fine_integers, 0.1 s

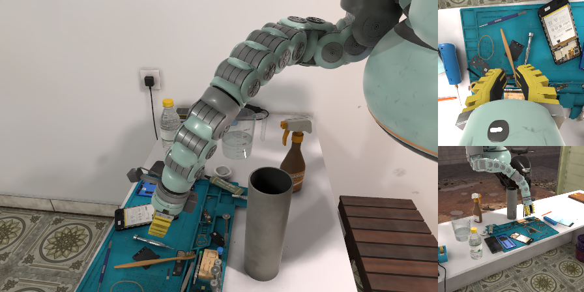R 240 494 143, 15 35 -93, 91 -41 0, 17. Camera -263 555 673, 77 -32 -55, -39 -92 -1
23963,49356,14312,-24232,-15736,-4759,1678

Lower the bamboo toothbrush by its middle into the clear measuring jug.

23863,49365,12332,-24230,-15736,-4757,1500
